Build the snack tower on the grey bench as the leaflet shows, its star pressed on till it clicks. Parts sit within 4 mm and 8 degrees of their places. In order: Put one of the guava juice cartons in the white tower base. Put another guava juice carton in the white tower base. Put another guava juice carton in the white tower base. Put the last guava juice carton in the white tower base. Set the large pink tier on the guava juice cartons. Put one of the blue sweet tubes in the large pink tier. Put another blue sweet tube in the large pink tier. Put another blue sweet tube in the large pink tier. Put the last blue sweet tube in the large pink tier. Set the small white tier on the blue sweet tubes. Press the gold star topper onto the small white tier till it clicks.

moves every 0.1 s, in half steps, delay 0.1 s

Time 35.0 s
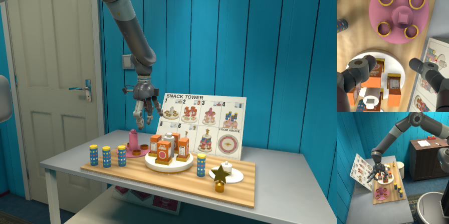C511 R469558485501600502532498595054t500461676i530623659m500537678r470624657e441431411

R449514531502498499500i500503497
R465514520
R480512510i500503497
R494508505
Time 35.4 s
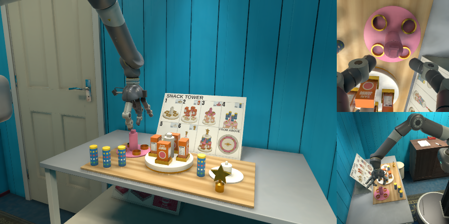C511 R459561491501600502531497595054t500461676i530622659m500537678r470624657e437433414

R498504501
hold
hold
R500518500
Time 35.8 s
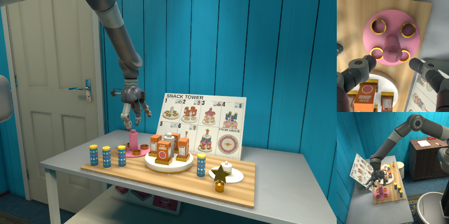C511 R458562492501600503531497595054t500461676i530622659m500537678r470624657e437434414

R500536500
R500546500
R500548500t500504500i500502498m500496500
R500542500t500511500m500489500
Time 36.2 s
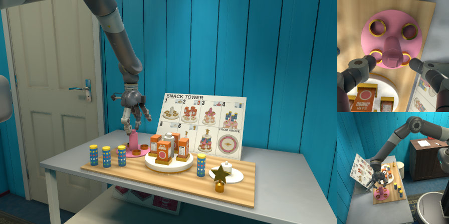C511 R458568492501600502531497595054t500461676i530622659m500537678r470624657e437438416

R500532500t500507499i500501499m500489498r500498502
R500518500t500502500i500503497m500498500r500500499
Rt500505500m500497500
Rt500511497i500502498m500484496r500499501
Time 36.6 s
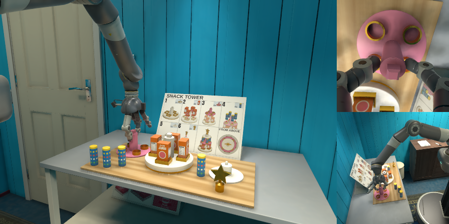C511 R458575492501600503531497595038t500467675i530621660m500529677r470624658e438442418

Rt500523492i500498501m500467487r500498502
R500500500t500528489i500495504m500459481r500495504
R500488500t500524491i500493505m500464484r500492506
R500472500i500495504m500465485r500491507
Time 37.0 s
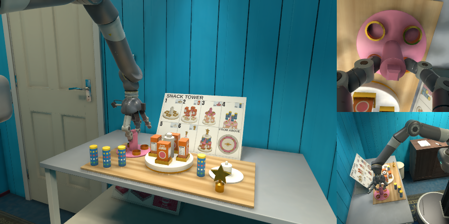C511 R458575492501600503531497595033t500470675i530616665m500527677r470620662e438442418

R502448499t500522493i500497502m500467487r500492506
R504428495t500521493i500499500m500469487r500492505
R513410491t500520493m500470488r500496502
R525404483t500519494i500501499m500471489r500499501
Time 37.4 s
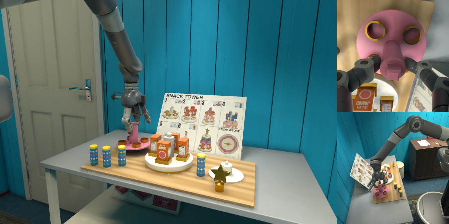C511 R459562492501600503531497595033t500471675i530606672m500527677r470607670e437431413

R542408472t500518494m500472489r500496502
R555420458m500472490r500494503
R572442447498498501500t500517495m500473490r500496502
R582462441r500496502
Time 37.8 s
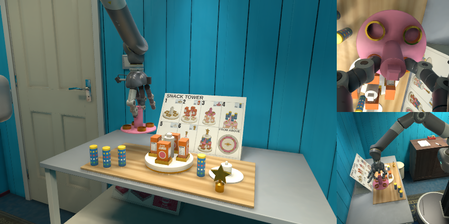C511 R467544485501600503531496595033t500470675i530603673m500527677r470604672e439421405

R588478439r500495502
R588488439
R581496440498498501500t500516495m500474491r500496502
R575500445m500475491r500496502
